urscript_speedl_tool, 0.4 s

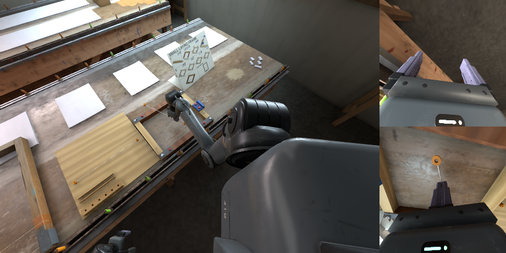R -87 785 504, 0 100 -1, -48 -1 -88, 1. L -316 870 -157, 0 100 0, -12 0 -99, 94. Base. Head -83 60. Camera 1653, 0 87 50, 100 0 0

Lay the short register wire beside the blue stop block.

speedl(in_tool([0.160, -0.128, 0.012, 0.01, 0.00, 0.76]), a=5) # right
rq_move(255) # right
speedl(in_tool([0.000, 0.000, 0.000, 0.00, 0.00, 0.00]), a=5) # left
rq_move(0) # left
set_base([0.000, 0.000, 0.000])
set_head([0.00, 0.00])
